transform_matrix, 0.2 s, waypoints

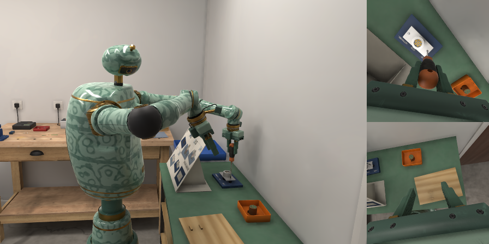R 438 -200 354, 46 12 -88, 25 -97 0, 59. L 589 264 202, 5 5 -100, 70 -71 0, 32. Base. Camera 343 -1260 686, -2 98 -21, 100 2 4
right matrix: 0.850 0.250 0.463 0.438 0.221 -0.968 0.117 -0.200 0.478 0.003 -0.879 0.354; gripper: 0.059
left matrix: 0.711 0.702 0.046 0.589 0.701 -0.712 0.046 0.264 0.065 -0.001 -0.998 0.202; gripper: 0.032
base: 0.000 0.000 0.000

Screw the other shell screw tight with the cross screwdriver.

right matrix: 0.850 0.250 0.463 0.438 0.221 -0.968 0.117 -0.200 0.477 0.003 -0.879 0.353
left matrix: 0.791 0.610 0.045 0.588 0.608 -0.792 0.047 0.265 0.064 -0.009 -0.998 0.200; gripper: 0.000
